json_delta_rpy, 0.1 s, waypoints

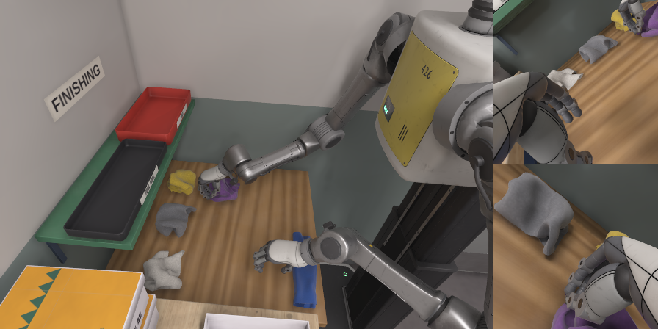R 610 -184 28, 0 0 -100, 100 0 0, 0, tips 18 47 132, 25 58 134, 6 59 135, -11 56 132. L 361 145 121, 14 -2 -99, -98 17 -14, 50, tips 13 -18 134, 25 -84 135, 6 -84 135, -11 -84 131. Base. Camera 437 574 885, 3 -75 -66, -100 -8 4

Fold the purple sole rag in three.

{"right": {"position": {"x": -2.3, "y": -1.7, "z": 17.0}, "thumb": {"thumb_x": 0.0, "thumb_y": 8.2, "thumb_z": -3.1}, "index": {"index_x": -0.9, "index_y": -5.1, "index_z": -1.0}, "middle": {"middle_x": -0.1, "middle_y": -3.6, "middle_z": -1.4}, "ring": {"ring_x": 0.0, "ring_y": -0.4, "ring_z": -0.1}}, "left": {"position": {"x": -0.1, "y": 0.5, "z": -0.6}, "rotation": {"roll": -0.1, "pitch": 0.1, "yaw": 0.0}, "thumb": {"thumb_x": -0.5, "thumb_y": -0.2, "thumb_z": -0.4}, "index": {"index_x": 0.0, "index_y": 0.8, "index_z": 0.0}, "middle": {"middle_x": 0.1, "middle_y": -0.1, "middle_z": 0.0}, "ring": {"ring_x": 0.0, "ring_y": 0.2, "ring_z": 0.0}}, "base": {"forward": 0.1, "left": 0.0, "turn_left": 0.0}}
